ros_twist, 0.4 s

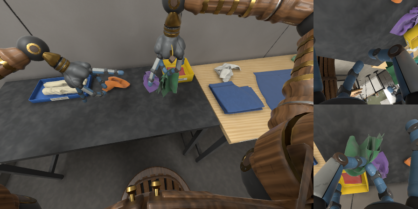R 574 -147 255, 0 1 -100, 82 57 1, 1, tips 0 -11 175, 116 0 177, 2 9 173, -116 0 177. L 580 185 183, 0 -55 -83, 100 0 0, 22, tips 0 22 177, 142 0 161, 0 -20 176, -144 0 160. Base. Head -10 54. Camera 108 -11 648, 58 -10 -81, -17 -99 0

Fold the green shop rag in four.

right_twist: {linear: {x: -0.006, y: 0.052, z: 0.081}, angular: {x: 0.00, y: 0.00, z: 0.02}}
right_gripper: {position: 0.000}
right_thumb: {thumb_x: 0.000, thumb_y: 0.000, thumb_z: 0.000}
right_index: {index_x: 0.000, index_y: 0.000, index_z: 0.000}
right_middle: {middle_x: 0.000, middle_y: 0.000, middle_z: 0.000}
right_ring: {ring_x: 0.000, ring_y: 0.000, ring_z: 0.000}
left_twist: {linear: {x: -0.006, y: -0.006, z: 0.041}, angular: {x: -0.61, y: -0.01, z: 0.00}}
left_gripper: {position: 0.030}
left_thumb: {thumb_x: 0.000, thumb_y: 0.016, thumb_z: 0.008}
left_index: {index_x: 0.010, index_y: 0.000, index_z: -0.011}
left_middle: {middle_x: 0.000, middle_y: -0.022, middle_z: 0.011}
left_ring: {ring_x: -0.014, ring_y: 0.000, ring_z: -0.013}
cmd_vel: {linear: {x: 0.000, y: 0.000}, angular: {z: 0.000}}
head: {pan: 0.00, tilt: 0.00}
